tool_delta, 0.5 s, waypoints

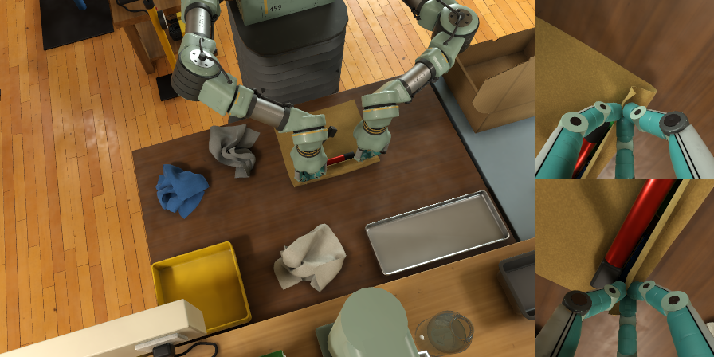R 29 1118 523, 0 100 0, 27 0 -96, 0, tips 0 -6 147, 6 7 147, -5 7 146. L 194 1120 580, 0 100 0, 97 0 -25, 0, tips 0 6 147, 7 -7 147, -7 -4 142. Base. Camera 1953, -7 91 42, 100 7 0

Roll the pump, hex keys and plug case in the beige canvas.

R498492497500500500528t500524484i473480476m525481478 L508497499500500500520t500477485i471519476m518510487 B500500500
